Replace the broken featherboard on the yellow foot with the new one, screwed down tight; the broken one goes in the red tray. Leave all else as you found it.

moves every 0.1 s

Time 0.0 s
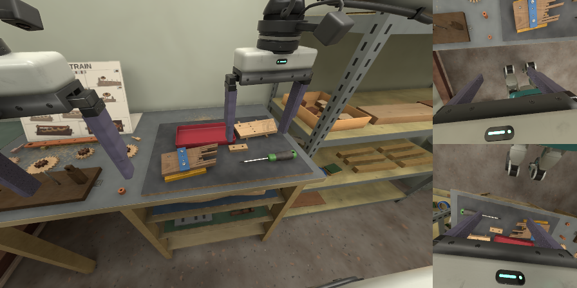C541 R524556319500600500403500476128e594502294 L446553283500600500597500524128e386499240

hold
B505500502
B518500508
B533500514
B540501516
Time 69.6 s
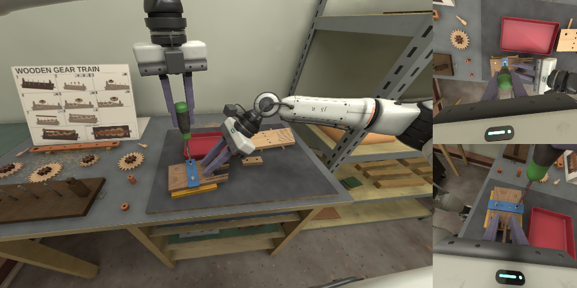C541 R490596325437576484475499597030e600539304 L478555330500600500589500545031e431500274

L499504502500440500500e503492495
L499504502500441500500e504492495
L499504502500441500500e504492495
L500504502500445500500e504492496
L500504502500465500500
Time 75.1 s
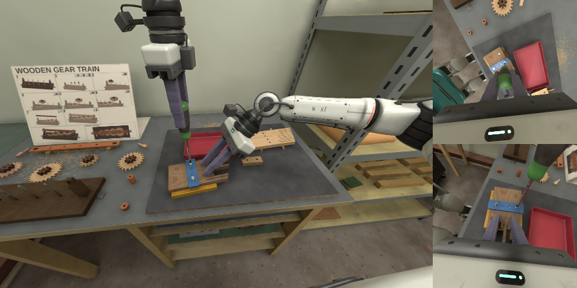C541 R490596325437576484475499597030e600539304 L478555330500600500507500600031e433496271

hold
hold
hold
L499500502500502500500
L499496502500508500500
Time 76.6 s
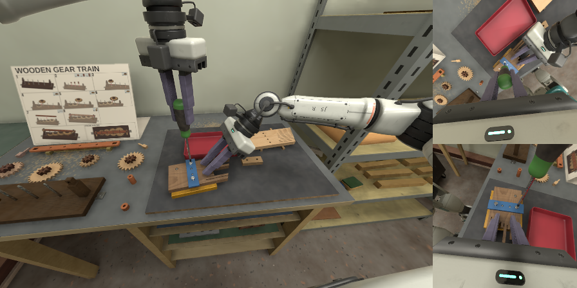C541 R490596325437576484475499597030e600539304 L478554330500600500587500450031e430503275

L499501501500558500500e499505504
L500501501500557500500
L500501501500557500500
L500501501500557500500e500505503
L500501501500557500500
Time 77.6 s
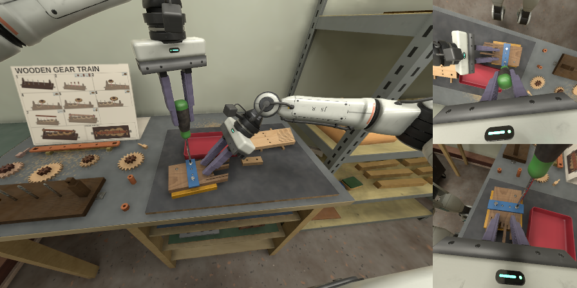C541 R490596325437576484475499597030e600539304 L478554330500600500409500459031e429510278

L499504501500557500500
L499508501500549500500e498506503
L500506502500508500500e499500500
L500504502500465500500e500497499
L500504502499445500500e501497499
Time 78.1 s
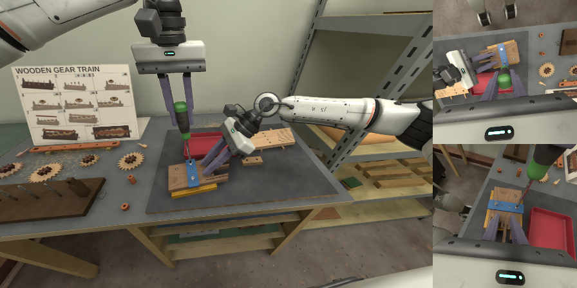C541 R490596325437576484475499597030e600539304 L478555330500600500403500474031e429511279

L500504502500441500500e500496498
L500504501500441500500e500495499
L500504502500441500500e499496498
L500504502499441500500e501496498
L500504502499440500500e501495498
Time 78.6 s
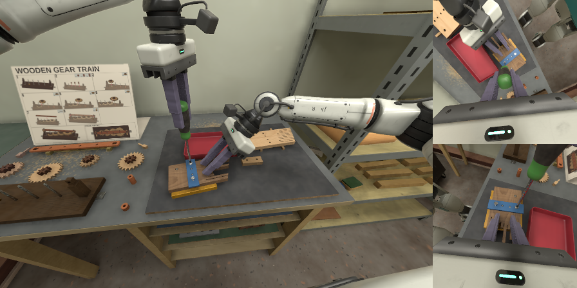C541 R490596325437576484475499597030e600539304 L478555330500600500481500402031e429508277

L500504502500440500500e501495499
L500504502500441500500e500494497
L500504502500441500500e501494497
L500504502500441500500e502494498
L500504502500441500500e502494498
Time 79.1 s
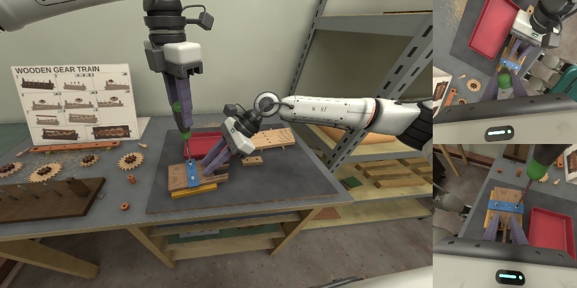C541 R490596325437576484475499597030e600539304 L478555330500600500579500439031e429505276

L500504502500440500500e502494498
L500504502500440500500e502493497
L499504502500441500500e502493497
L499504502500441500500e502493496
L499504502500440500500e503493497
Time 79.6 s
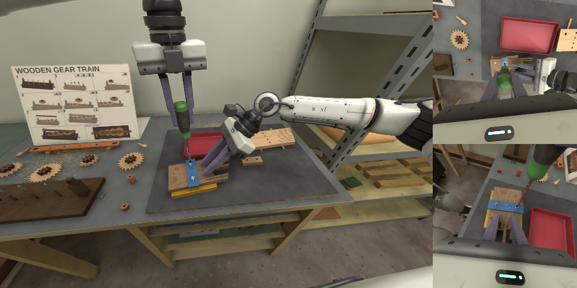C541 R490596325437576484475499597030e600539304 L478555330500600500589500545031e431501274

L500504502500440500500e503492496
L499504502500441500500e503492496
L500504502500441500500e504492495
L500504502500444500500e505492495
L500504502500465500500
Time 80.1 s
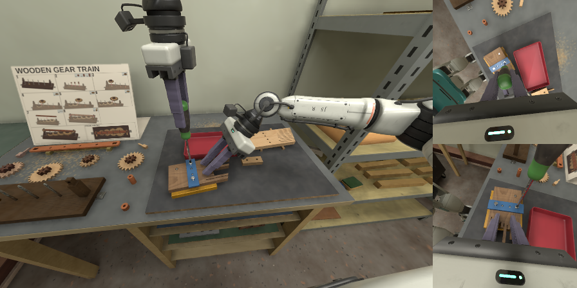C541 R490596325437576484475499597030e600539304 L478555330500600500507500600031e433496271

hold
L499504502500497500500
hold
hold
L500500502500502500500
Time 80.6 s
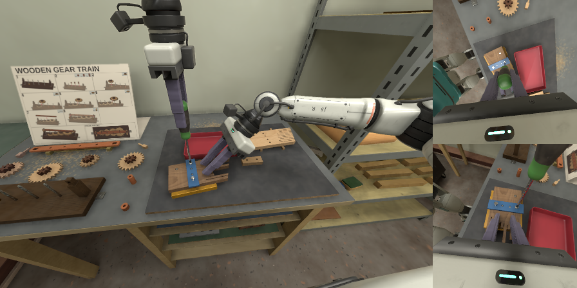C541 R490596325437576484475499597030e600539304 L478555330500600500503500600031e433496271

L500496502500509500500
L500495502500528500500
L500498501500547500500e498505503
L500500501500555500500
L500501501500557500500
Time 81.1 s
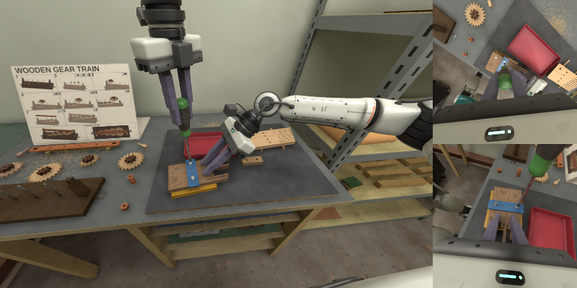C541 R490596325437576484475499597030e600539304 L478553330500600500570500572031e432498272

L499501502500557500500e498507505
L499501502500557500500
L500501501500557500500
L500501501500557500500e499505504
L500501501500557500500
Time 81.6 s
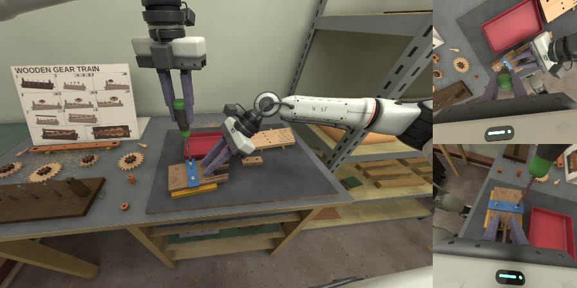C541 R490596325437576484475499597030e600539304 L478553330500600500596500471031e430503275

L500501501500558500500
L500501501500558500500e499506503
L500501501500557501500
L500500501500557500500
L500501501500557500500e499505502
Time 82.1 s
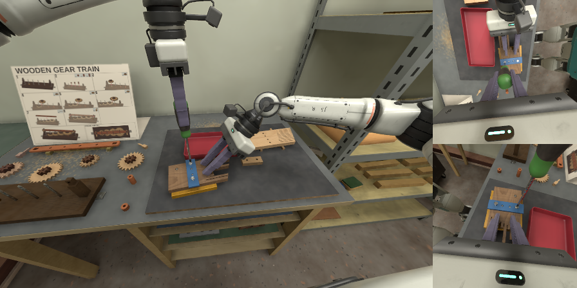C541 R490596325437576484475499597030e600539304 L478554330500600500517500401031e430507277

L499501501500557500500
L500500501500557500500
L500501501500558500500e499504502
L500501501500558500500
L499501501500557500500
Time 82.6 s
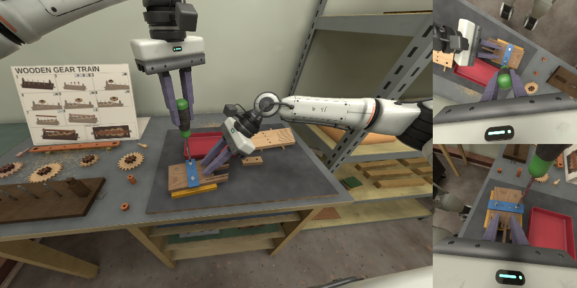C541 R490596325437576484475499597030e600539304 L478554330500600500420500441031e430509278

L499502501500557500500e499504502
L499505501500557500500
L500507501499549500500
L500506501499508500500e499496498
L500504501500465500500e499488495
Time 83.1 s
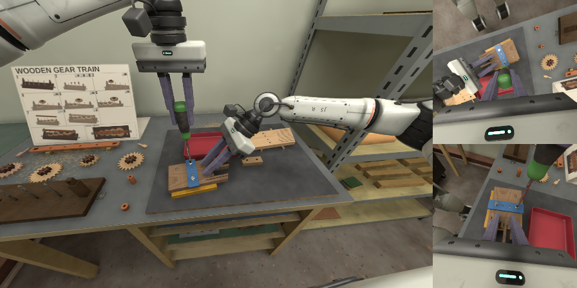C541 R490596325437576484475499597030e600539304 L478555330500600500400500495031e429511279

L500504501500445500500e499491495
L500504502499441500500e501494497
L500504502499441500500e501495498
L500504502500441500500e500494497
L500504502500441500500e501494497
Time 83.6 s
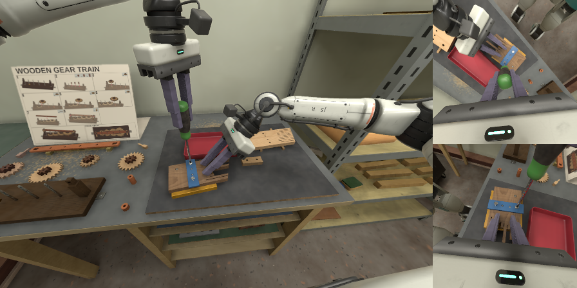C541 R490596325437576484475499597030e600539304 L478555330500600500459500409031e429506277

L500504502500440500500e501494497
L500504502500440500500e502494498
L500504502500441500500e502494498
L500504502500441500500e502493497
L500504502500441500500e503493497
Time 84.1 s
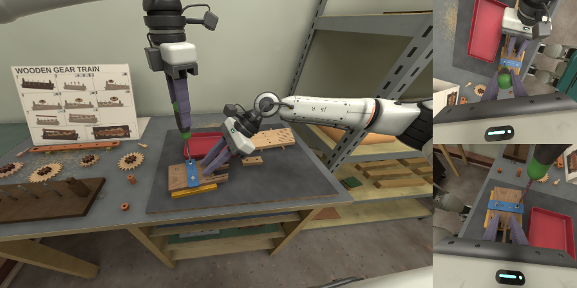C541 R490596325437576484475499597030e600539304 L478555330500600500564500423031e430503275

L500504502500441500500e503493497
L500504502500440500500e503493496
L500504502500440500500e503493496
L500504502500441500500e503494497
L499504502500441500500
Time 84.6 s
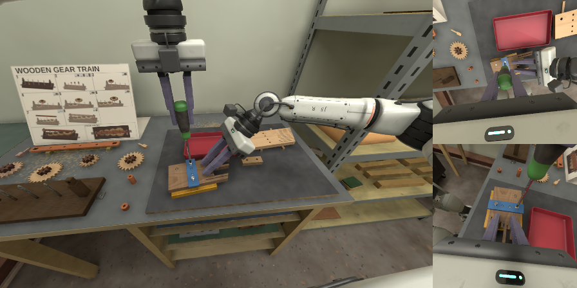C541 R490596325437576484475499597030e600539304 L478555330500600500597500524031e432499272

L499504502500440500500
L499504502500440500500
L500504502500441500500e506491495
L500504502500441500500e507489494
L500504502500445500500e506491495
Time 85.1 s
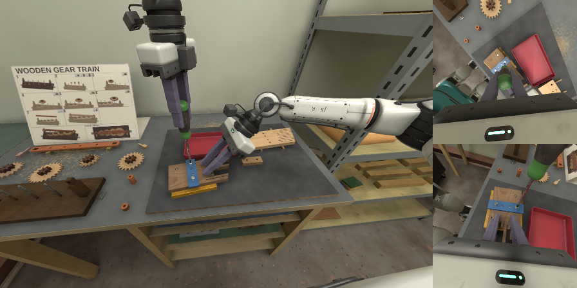C541 R490596325437576484475499597030e600539304 L478555330500600500522500597031e434495270

L500504502500465500500
L500504502500487500500
hold
hold
L500500502500502500500
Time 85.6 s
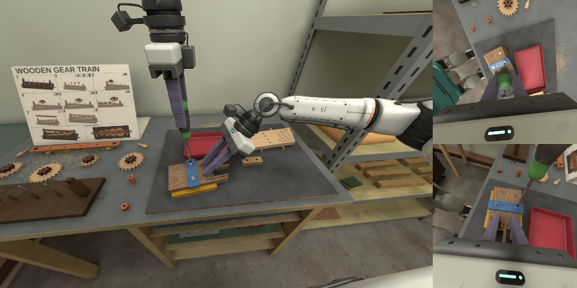C541 R490596325437576484475499597030e600539304 L478555330500600500503500600031e435493269

L500496502500508500500
L500495502500528500500
L500498501500547500500e496505503
L499500501500555500500
L499501501500557500500
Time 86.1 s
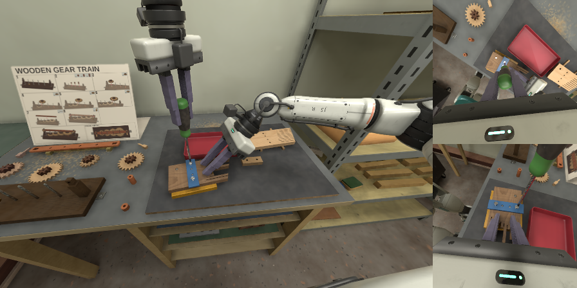C541 R490596325437576484475499597030e600539304 L478553330500600500570500572031e434496271

L500501501500557500500e497507505
L500501501499557500500
L500501501500557500500e497506504
L500501502500557500500
L500500501500558500500
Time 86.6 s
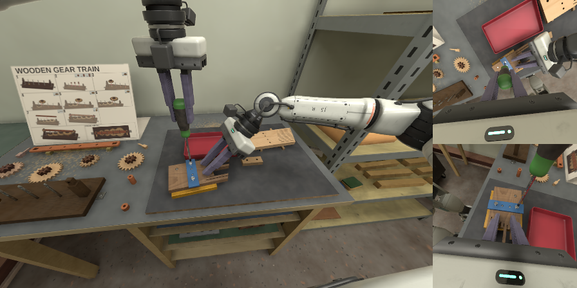C541 R490596325437576484475499597030e600539304 L478553330500600500596500471031e431500273

L500501501500558500500e498507504
L500501501500557500500
L500501501500557500500e499506503
L500501501500557500500
L500501501500557500500
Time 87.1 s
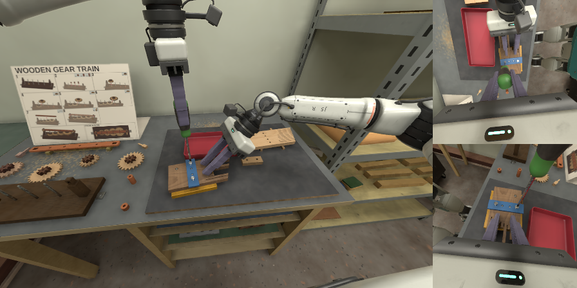C541 R490596325437576484475499597030e600539304 L478553330500600500517500401031e430504275

L499501501500557500500e498505503
L499501501500557500500
L499501501500558500500
L500501501500558500500e500505503
L500501501500557500500
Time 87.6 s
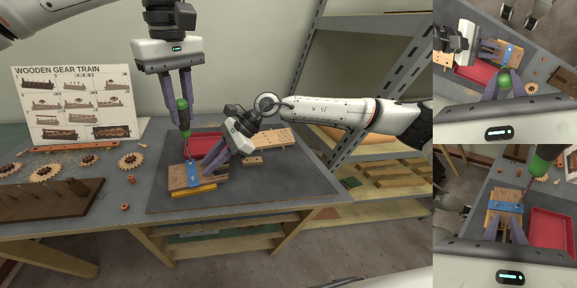C541 R490596325437576484475499597030e600539304 L478554330500600500420500441031e429508277

L500501501500557500500e500504502
L500505501500557500500
L500508501500549500500
L499506501500508500500e498502501
L500505502500465500500e500496498
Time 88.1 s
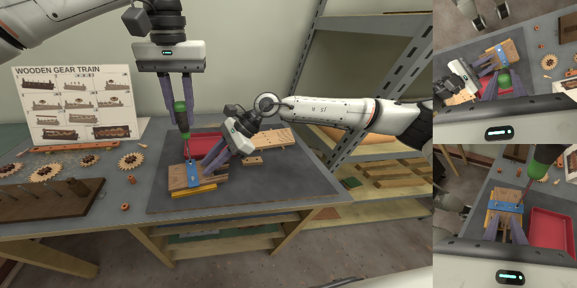C541 R490596325437576484475499597030e600539304 L478555330500600500400500495031e429510278

L500505502499446500500e500495497
L500505502499441500500e501495498
L500505502500440500500e499496498
L500505502500441500500e500496498
L500505502500441500500e501495498
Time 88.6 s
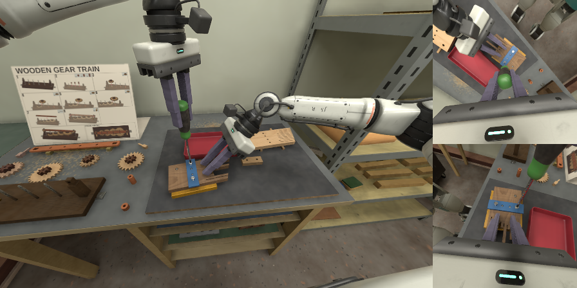C541 R490596325437576484475499597030e600539304 L478555330500600500459500409031e429507277

L500505502500441500500e500495498
L500505502500441500500e501495498
L500505502500440500500e501494497
L500505502500440500500e501493497
L500505503500441500500e502494497
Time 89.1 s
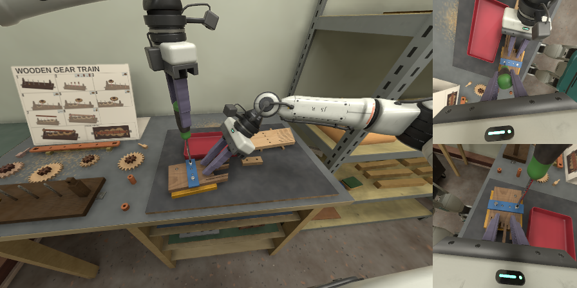C541 R490596325437576484475499597030e600539304 L478555330500600500564500423031e430503275

L500505503500441500500e502494497
L500505502500440500500e502493496
L499505502500440500500e501493496
L500504502500441500500e502493496
L500505502500441500500e502493496
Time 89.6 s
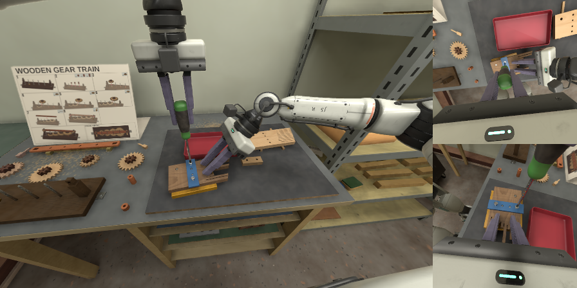C541 R490596325437576484475499597030e600539304 L478555330500600500597500524031e432499273

L500505502500441500500e503492495
L499505502500441500500e503492495
L500505502500440500500e504492495
L500504502500440500500e505492495
L500504502500445500500e505493495
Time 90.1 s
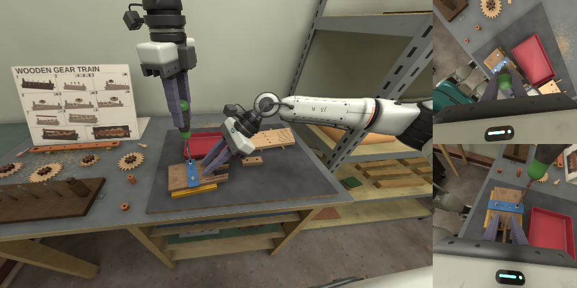C541 R490596325437576484475499597030e600539304 L478555330500600500522500597031e434495270

L499504502500465500500e503495497
hold
hold
hold
L500505502500518500500
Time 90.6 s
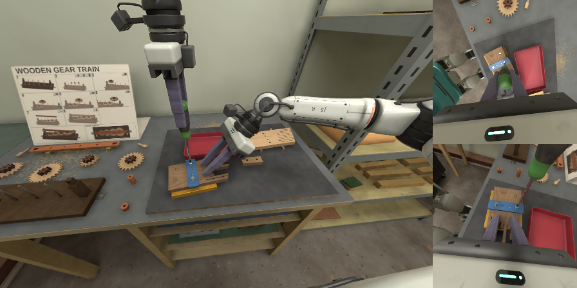C541 R490596325437576484475499597030e600539304 L478555330500600500507500600031e435494269

L500505502500537500500
L500505502500543500500e495506504
L499504502500541500500e496505503
L500500502500528500500
L499496502500517500500
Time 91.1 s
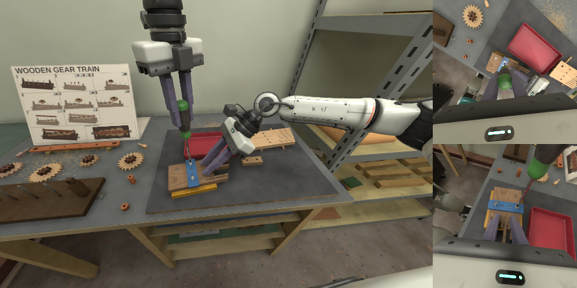C541 R490596325437576484475499597030e600539304 L478554330500600500567500574031e433496271

L500496502500527500500
L500498502500544499500e498505503
L499500501500551500500
L500500501500553500500
L500501501500553500500e498506505
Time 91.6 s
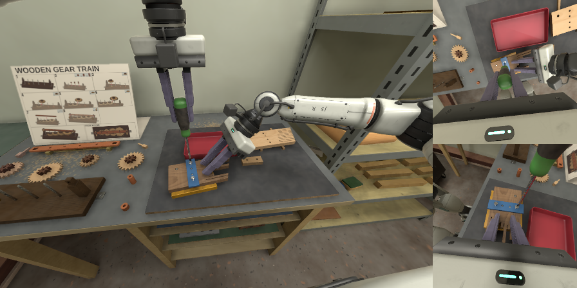C541 R490596325437576484475499597030e600539304 L478553330500600500600500496031e432500273

L500501501500553500500
L500501501500553500500
L500501501500553500500e499506504
L500501501500553500500
L499501501500554500500e499505503
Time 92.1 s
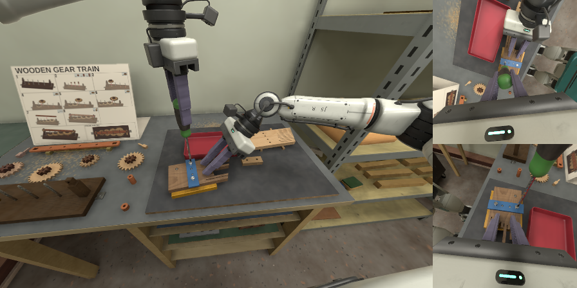C541 R490596325437576484475499597030e600539304 L478553330500600500549500413031e430503275

L499501501500554500500
L500501501500553500500
L500501501500553500500e500504503
L500502501500553500500
L500505501500553500500
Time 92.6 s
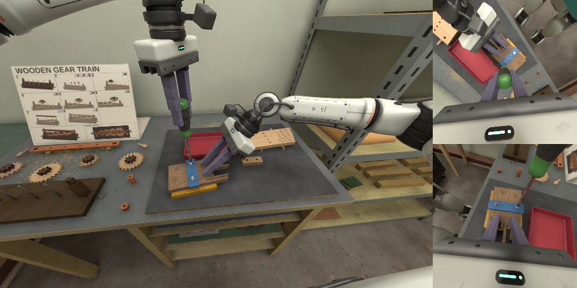C541 R490596325437576484475499597030e600539304 L478554330500600500451500413031e430507277

L499508501500545500500e497506502
L500506501500506500500e498500500
L500505502500464500500e499497499
L500505502500445500500e501496499
L500505502500441500500e501495497
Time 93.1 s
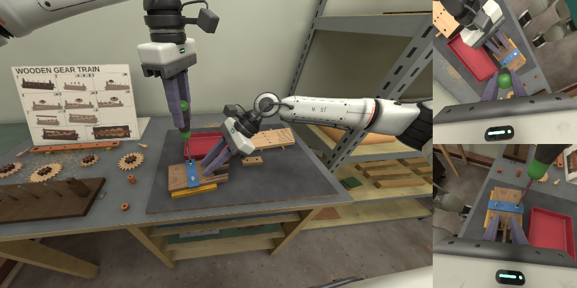C541 R490596325437576484475499597030e600539304 L478555330500600500481500402031e429507277

L500505502500441500500e501494497
L500505502500441500500e501494497
L500505502500441500500e501494497
L500505502500440500500e501494497
L500505503500440500500e502494497
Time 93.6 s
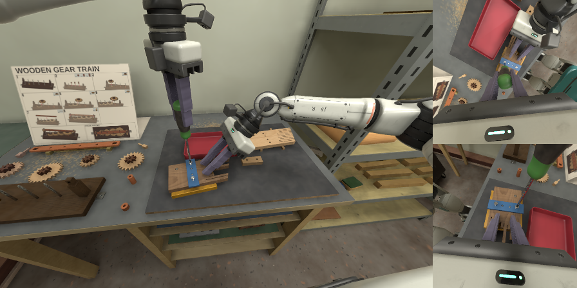C541 R490596325437576484475499597030e600539304 L478554330500600500580500440031e430503275

L500505503500441500500e502494497
L500505502500441500500e501493496
L500505502500441500500e502493496
L500505502500441500500e502493496
L500505502500440500500e502493495
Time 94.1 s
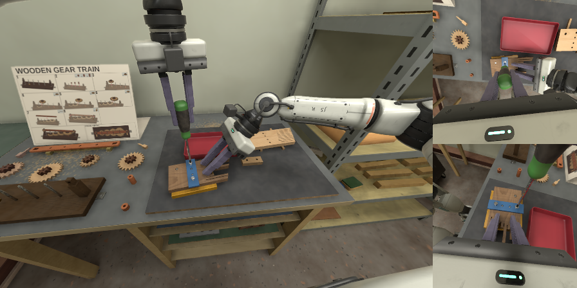C541 R490596325437576484475499597030e600539304 L478555330500600500590500544031e432499273

L499505502500440500500e503492495
L499504502500441500500e504492495
L500504502500441500500e505492495
L500504502500445500500e505492495
L500504502500465500500
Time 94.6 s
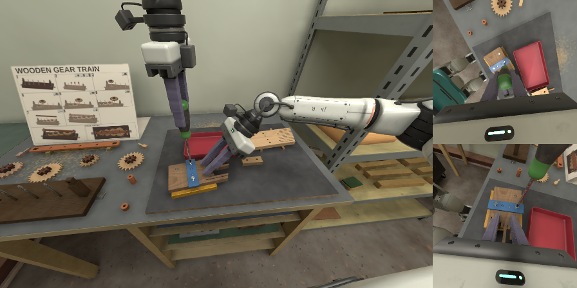C541 R490596325437576484475499597030e600539304 L478554330500600500507500600031e435494270

L500504502500487500500
hold
hold
L499505502500518500500
L500505502500537500500
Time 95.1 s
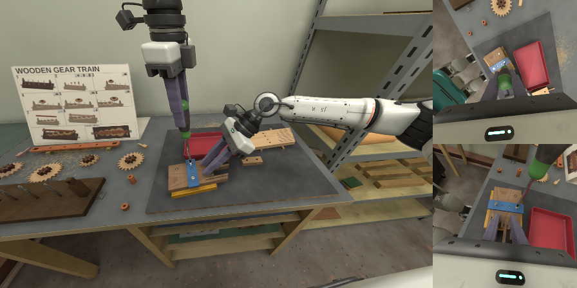C541 R490596325437576484475499597030e600539304 L478554330500600500522500598031e435495270

L500505502500543500500e495506504
L500504502500541500500e496505503
L499500502500528500500e497503501
L499496502500517500500
L499495502500527499500
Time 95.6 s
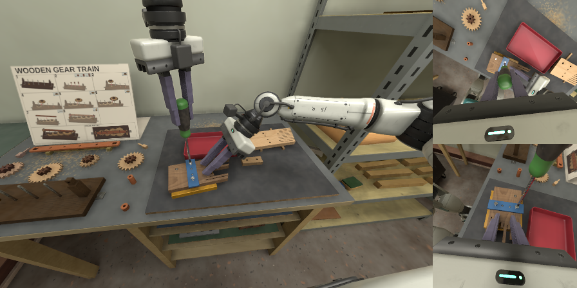C541 R490596325437576484475499597030e600539304 L478553330500600500573500568031e433497271

L500498501500544499500e497505503
L500501501500552500500
L500501501500553500500
L500501502500553500500e498506504
L500501501500553500500
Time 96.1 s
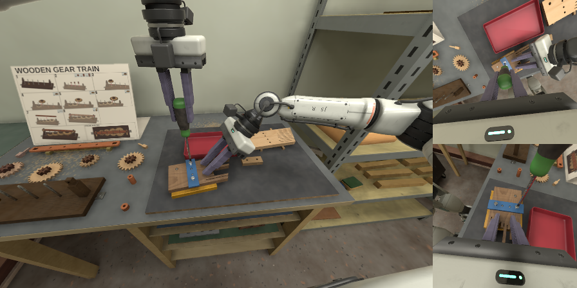C541 R490596325437576484475499597030e600539304 L478553331500600500597500476031e432500273

L500501501500553500500
L500501501500553500500e499505503
L500501501500553500500
L500501501500554500500
L499501501500554500500e499505503
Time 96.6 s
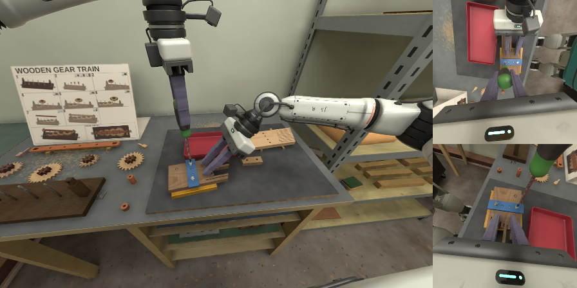C541 R490596325437576484475499597030e600539304 L478553330500600500530500404031e430505276

L499501501500553500500
L500500501500553500500
L500501501500553500500e499504502
L500505501500553500500
L499508501500545500500
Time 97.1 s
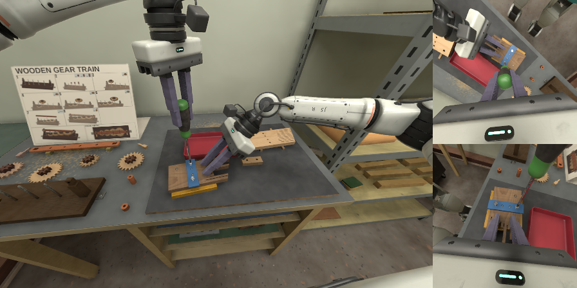C541 R490596325437576484475499597030e600539304 L478554330500600500435500424031e430508277

L500506501500506500500
L500505502500465500500e499496498
L500505502500447500500e500493496
L500505502500443500500e501494497
L500505502500442500500e501495498
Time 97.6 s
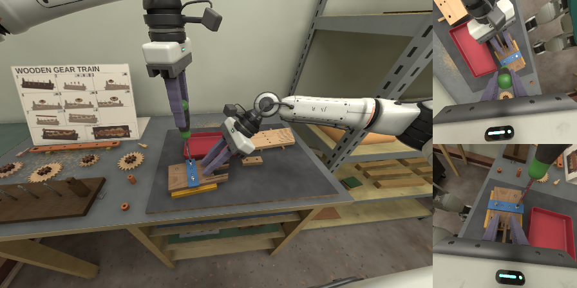C541 R490596325437576484475499597030e600539304 L478554330500600500500500400031e430506276

L500505502500442500500e501495498
L500504502500442500500e501494497
L500504502500446500500e501494497
L500504502500466500500
L500504502500487500500
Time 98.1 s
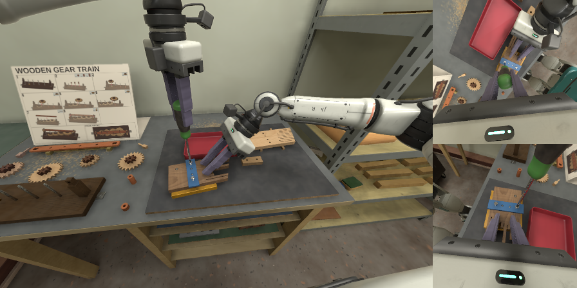C541 R490596325437576484475499597030e600539304 L478554330500600500574500433031e430503275

hold
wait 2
L499502502
L499499502
L499494502
L500489502
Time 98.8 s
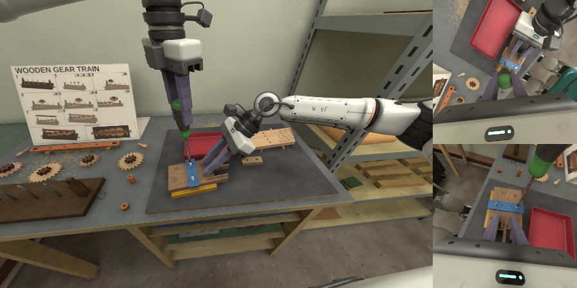C541 R490596325437576484475499597030e600539304 L478553330500600500575500434031e431503275

L498486500
L486483495
R500509499 L473482490
R500504499 L460487486e464491484
R500497499500500498500 L453495483e456494481
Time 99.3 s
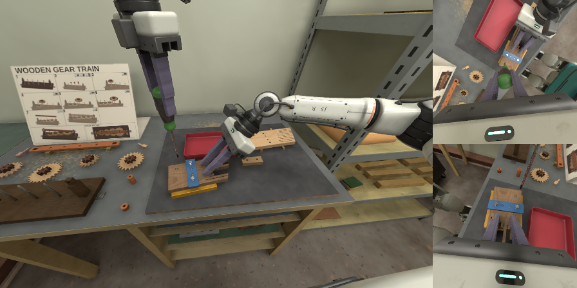C541 R490596325437576484475500597030e600539304 L467545326500600501575501434031e422498269

R497488499501500494500 L450497480e455499479
R493481499503500489540 L450497479e458502478
R490487497504500482540 L450497480e461503477
R489497497505500478540 L450498481e464504476
R488502498506500476540 L453498482e469504475
